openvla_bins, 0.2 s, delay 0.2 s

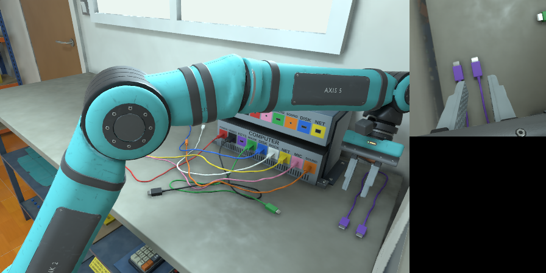R 339 116 611, -28 95 14, -77 -31 56, 27. Base. Camera 465, 1 -89 -46

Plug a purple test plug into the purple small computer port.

128 128 128 128 128 128 63 128 128 128
